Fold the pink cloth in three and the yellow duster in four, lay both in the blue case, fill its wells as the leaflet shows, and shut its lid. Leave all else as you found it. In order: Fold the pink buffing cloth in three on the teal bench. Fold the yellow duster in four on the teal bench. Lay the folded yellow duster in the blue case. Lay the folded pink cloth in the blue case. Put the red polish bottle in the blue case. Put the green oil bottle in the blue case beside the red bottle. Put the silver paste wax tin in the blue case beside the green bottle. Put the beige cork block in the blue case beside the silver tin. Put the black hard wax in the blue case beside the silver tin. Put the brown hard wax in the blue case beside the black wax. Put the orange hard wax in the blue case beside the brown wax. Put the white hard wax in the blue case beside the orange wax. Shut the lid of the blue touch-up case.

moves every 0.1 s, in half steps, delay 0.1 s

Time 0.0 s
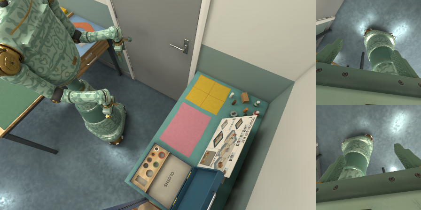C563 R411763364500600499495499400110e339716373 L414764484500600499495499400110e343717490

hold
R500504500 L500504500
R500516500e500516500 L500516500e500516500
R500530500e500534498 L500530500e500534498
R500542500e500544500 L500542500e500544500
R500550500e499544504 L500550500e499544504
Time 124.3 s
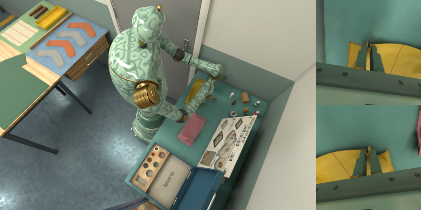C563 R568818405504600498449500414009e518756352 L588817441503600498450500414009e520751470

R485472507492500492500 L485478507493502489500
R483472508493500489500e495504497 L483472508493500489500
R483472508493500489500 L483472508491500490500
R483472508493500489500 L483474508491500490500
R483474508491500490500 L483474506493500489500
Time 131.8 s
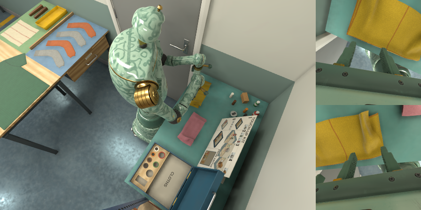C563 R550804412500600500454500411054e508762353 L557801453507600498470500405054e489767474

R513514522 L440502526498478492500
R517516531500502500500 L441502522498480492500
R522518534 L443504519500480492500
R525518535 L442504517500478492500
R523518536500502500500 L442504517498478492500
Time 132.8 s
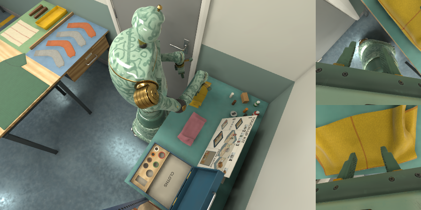C563 R560816427500600500452500412054e516755369 L531802463520598500503500400054e454767485

R507520513 L496500499
hold
hold
L500500500
hold
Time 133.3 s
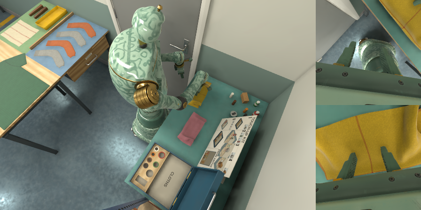C563 R561820429500600500452500412054e517753373 L531802462520598500502500400054e454767486

R498504500
R500508500500498500500
R500508500
R500506502
R500508502500498500500
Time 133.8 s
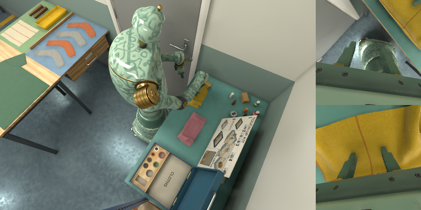C563 R561821430500600500453500412054e517753373 L531802463520598500502500400054e454767486

R500508500
R500508500
R498506500
R498504502
R500502500
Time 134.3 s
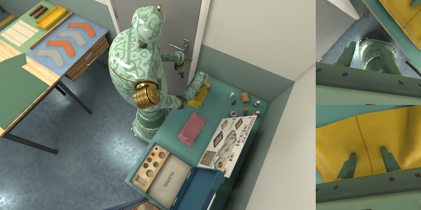C563 R561823430500600500454500411054e518752374 L531802463520598500502500400054e454767486

hold
hold
R498502500500498500490
R500502500500498500490
R500502500502500500493
hold
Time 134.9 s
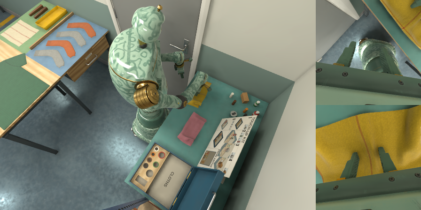C563 R561823430500600499454500411037e518752375 L531802463520598500502500400054e454767486

hold
hold
hold
R500502500500500500490
R500502500500500500490
R500502500500500500494
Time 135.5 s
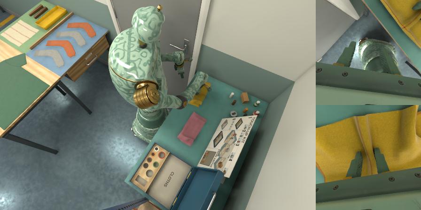C563 R561823430500600500454500411028e518752374 L531802463520598500502500400054e454767486

hold
hold
hold
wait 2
R498502500500500500490
R498502500500500500490
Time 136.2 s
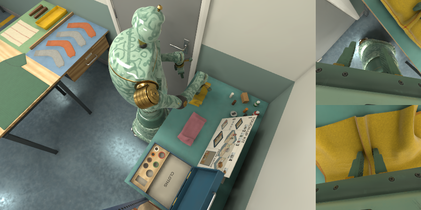C563 R561823430500600500454500411021e518752374 L531802463520598500502500400054e454767486

R500502500500500500494
R500502500502500500494
R500502500502500500495
R500502500500500500495
hold
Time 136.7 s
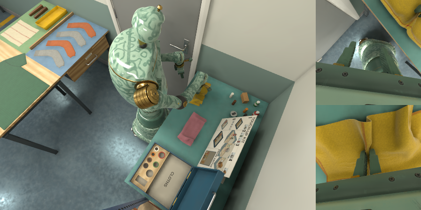C563 R561823430500600500454500411003e518752374 L531802463520598500502500400054e454767486

hold
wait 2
R500492500
R500484500
R500478500
R498476498
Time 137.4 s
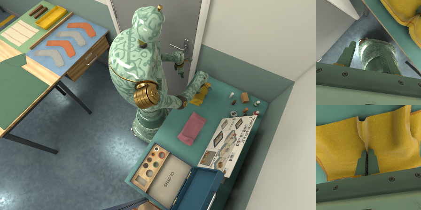C563 R562822430500600500454500411003e518752374 L531802463520598500502500400054e454767486

R498478498
R500478498
R500472500
R500468500502500500500
R500466498504500499500e503504485
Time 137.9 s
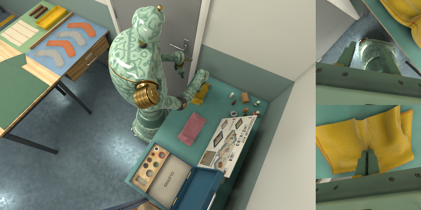C563 R561815430500600500454500411003e517753372 L531802463520598500502500400054e454767486

R497466497504500499500e503504485
R498466498502500498500e500502490
R498466498502500498500
R498464498502500500500
R500466498504500499500
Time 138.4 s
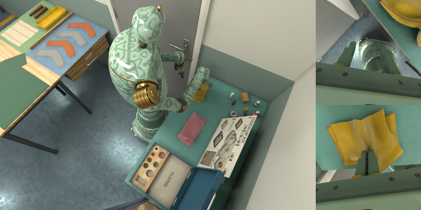C563 R561806429502600503454504411003e517754369 L531802463520598500502500400054e454767486

R499466494503500497500
R498464490503500497500
R497464488505500497500
R499464488505500497500
R498462490505500497500
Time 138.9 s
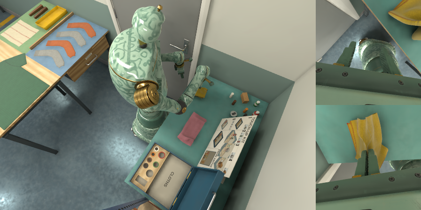C563 R561796428505600507454509411003e516756366 L531802463520598500502500400054e454767486

R498462490505500497500
R499462488505500497500
R498466490503500497500
R499480494
R500494498
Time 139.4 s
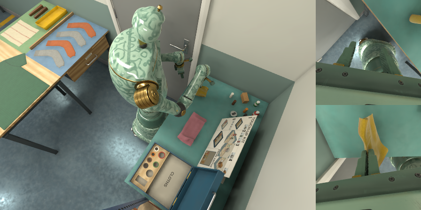C563 R560786425508599512455515412003e516757363 L531802463520598500502500400054e454767486

hold
hold
hold
hold
hold
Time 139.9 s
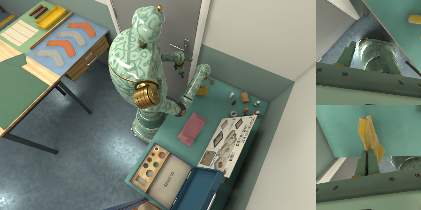C563 R560785424508599512455514412003e516756363 L531802463520598500502500400054e454767486

hold
hold
hold
hold
hold
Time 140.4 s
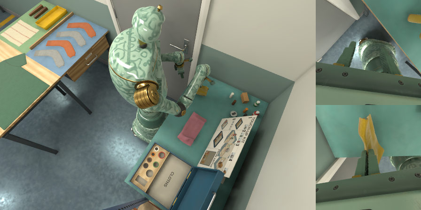C563 R560785424508599512455514412003e516756363 L531802463520598500502500400054e454767486

R502486481506492499500
R505476460512484497500
R505472452514482497500
R506472454513484495500
R508472455513484495500
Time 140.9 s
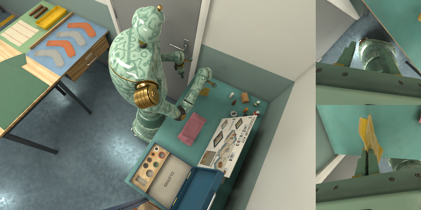C563 R561781418508598520463521409003e515758355 L531802463520598500502500400054e454767486

R506474455512482497500
R504482454510484498500
R503490452506488499500
R503494452504488501500
R504494454506488501500e490500465
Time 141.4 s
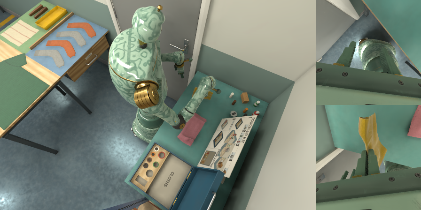C563 R563775405508595530477531408003e514758342 L531802463520598500502500400054e454767486

R504496454506488499500e487502468
R503494452506488499500e488498464
R503494450504490499500e490496463
R503494452504488499500e490494465
R501494452506488501500e490494467
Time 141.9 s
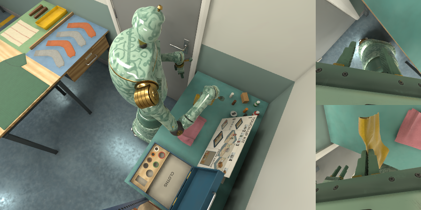C563 R564774392505593536488536408003e511757332 L531802463520598500502500400054e454767486

R503494452506488501500
R503496452504488499500
R503494452504490499500
R503494452506490499500
R502494456506488499500e491494478
